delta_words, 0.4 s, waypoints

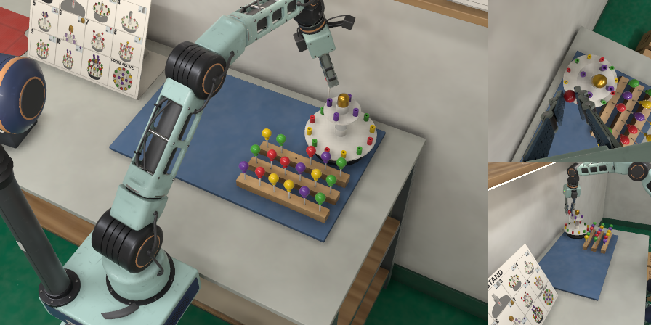R 148 1211 1223, 26 96 5, 22 0 -98, 23. Base. Camera 1421, -4 78 62, 100 6 0

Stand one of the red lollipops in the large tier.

R right 56 down 4 away 6 ccw 17 close 4
